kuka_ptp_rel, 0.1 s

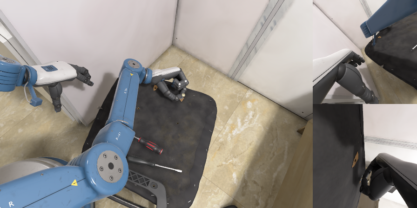R joints 42 13 -62 55 -23 -79 33, 866 -309 558, 0 -86 -52, 100 0 0, 0, tips 24 55 155, 27 74 157, 9 62 96, -14 59 85, -31 57 77. L joints 41 32 -81 122 9 -91 82, 543 26 640, 0 0 -100, -100 0 0, 136, tips 21 16 175, 30 -149 177, 6 -149 178, -18 -150 173, -40 -147 146. Torso joints 285. Camera 420 -472 1306, 39 28 -88, 61 -79 3

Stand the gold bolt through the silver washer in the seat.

R: PTP_REL {A1 0.03, A2 -0.12, A3 -0.01, A4 -0.18, A5 -0.03, A6 0.05, A7 0.04}
